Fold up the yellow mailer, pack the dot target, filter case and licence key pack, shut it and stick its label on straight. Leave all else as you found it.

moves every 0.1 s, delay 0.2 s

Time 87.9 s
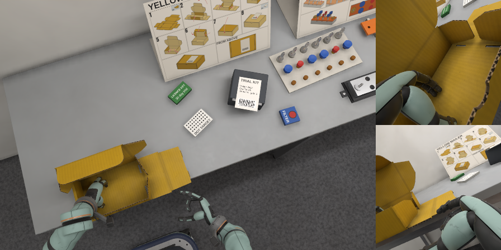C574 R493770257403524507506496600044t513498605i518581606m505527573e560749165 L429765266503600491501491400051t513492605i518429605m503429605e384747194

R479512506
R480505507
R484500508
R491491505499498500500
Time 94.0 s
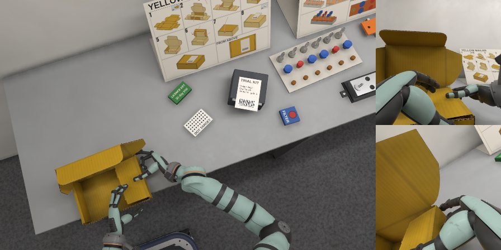C574 R456756288406523474480526595052t524491603i520583605m505528571e562742235 L457750263551553568553542427073t513503605i518418605m504418605e399761165

hold
hold
L500500500
L499500503
L498499508499499500500
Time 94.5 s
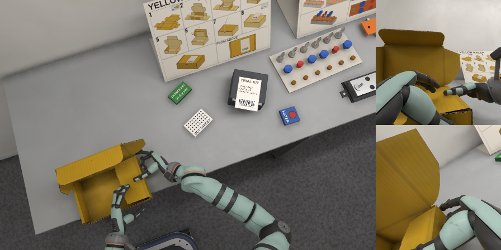C574 R456756288406523474480526595052t524491603i520583605m505528571e562742235 L457750263551552568553543427073t513503605i518418605m504418605e399761165

R500504499502499500500 L497500510495498498500
R500503499501498500500 L496502510489497495500
R500503498500497500500 L495505509481497490500e510499515
R500502498498494500500 L495510509471499484500e499495528
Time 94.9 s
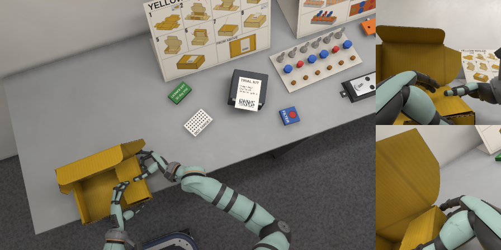C574 R456756288407524473479527594052t524491603i520583605m505528571e562741237 L456751266551555566556538426075t513505605i518418605m504418605e401761168

R498500502495493499500 L496511511470503483500t500496500e486489538
R497500509492494498500 L495508514476506486500t500494501e476484537
R495498514492495498500 L493506517481509489500t500493501e477482533
R493497517493496498500i500498501 L493505519483511490500t500493501e481482530
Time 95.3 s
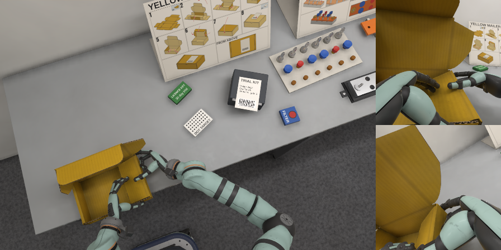C574 R455756289409522464473535590050t519492604i520583605m505528570e563734244 L455755270565564542558494418079t513508603i518418605m504417605e397757181

R493497517495498499500t495501500m501499502 L493504519484512490500t499492502m499502501
R494498516497499500500t500501501i499496501 L494504518486512491500
R495499512498500500500t503501500m500499500 L496503515489512493500
R496499507m499501499 L498502510492512496500t500492502m500499500
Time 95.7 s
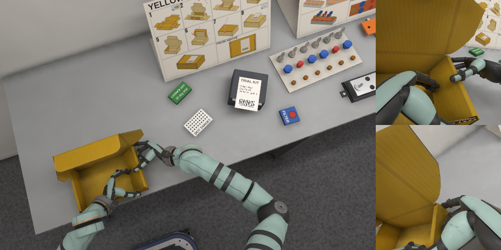C574 R453755297411520458470545584051t511493604i520586604m505528572e557732251 L453758277579560514541466415076t513505604i518417605m503418605e390750194

R497499502 L501501506496513498500i500502501m500499500
R497499499500500500500 L504500503498516499500i500503501
Rm500501501 L506501502500517500500t498491501
R496498497m500502504 L509501502502517500500t498493501i503506501m500501500
